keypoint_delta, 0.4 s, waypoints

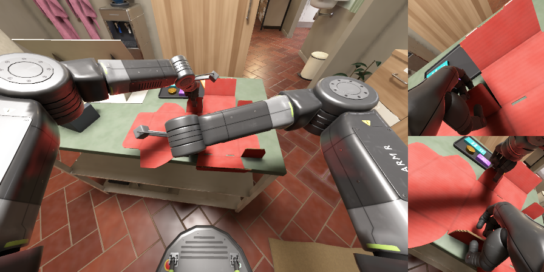R -55 401 270, -7 100 0, 8 0 100, 14, tips 17 26 106, 17 67 108, 6 43 74, -10 41 66, -21 39 59. L -36 401 516, 6 100 0, -7 0 -100, 15, tips 17 -27 106, 17 -69 109, 6 -43 78, -10 -41 65, -22 -39 59. Base. Head 0 41. Camera 443, 0 78 62, 100 0 0

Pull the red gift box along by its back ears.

R500455500499500496500500505t500499500i500500500m500500501r500500500l500500500 L500454500501500505501500496t501500500i500503499m500500500r500501501l500500500 B500500500 E499500
